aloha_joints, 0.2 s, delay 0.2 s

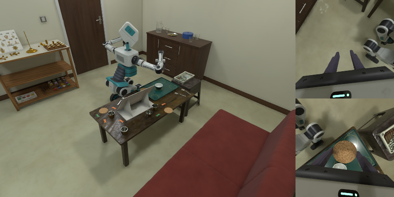R joints 56 83 -35 126 99 -109 -2, 321 -372 180, 0 0 -100, 70 -71 0, 98. L joints 108 90 -82 129 108 -95 -3, 335 330 218, 18 -19 -97, -71 -71 0, 45. Torso joints 26. Base. Camera -1279 -1762 1245, 57 57 -59, 72 -69 2
[1.887, 1.573, -1.427, 2.255, 1.888, -1.659, -0.047, 0.35, 0.980, 1.453, -0.617, 2.198, 1.735, -1.906, -0.042, 0.77, 0.026, 0.000, 0.000, 0.000]

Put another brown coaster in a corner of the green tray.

[1.887, 1.574, -1.428, 2.255, 1.888, -1.658, -0.047, 0.35, 0.980, 1.454, -0.617, 2.199, 1.735, -1.904, -0.042, 0.69, 0.026, 0.016, 0.000, 0.002]
